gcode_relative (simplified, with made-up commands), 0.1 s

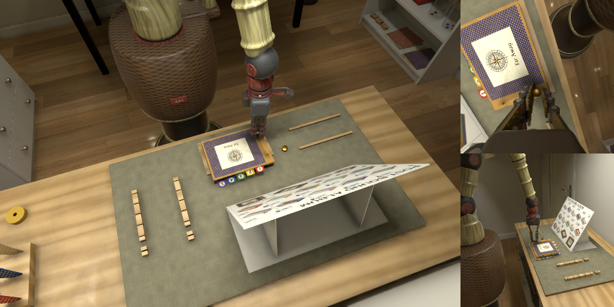R 422 225 61, 0 0 -100, -96 27 0, 17. Base. Camera 943 12 831, -51 11 -85, 28 96 -4

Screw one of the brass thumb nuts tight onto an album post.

G91 G1 X0.0 Y0.0 Z0.0 A-0.1 B0.2 C-3.9 S0.0
